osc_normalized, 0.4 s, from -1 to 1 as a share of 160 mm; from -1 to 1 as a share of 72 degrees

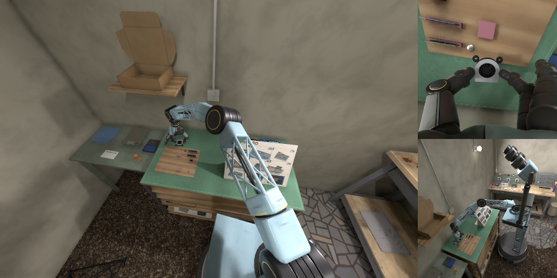R 668 642 901, -1 0 -100, -21 98 0, 52, tips 0 -39 176, 30 106 171, 0 36 178, -30 106 171. Base. Head 15 48. Camera 17 224 1741, 65 17 -74, 26 -97 0

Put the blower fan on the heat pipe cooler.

[0.207, -0.471, 0.034, 0.002, -0.002, -0.016, 0.51, 0.000, 0.000, 0.000, 0.000, 0.000, 0.000, 0.000, 0.000, 0.000, 0.000, 0.000, 0.000, 0.000, 0.000, 0.000, 0.000, 0.000]
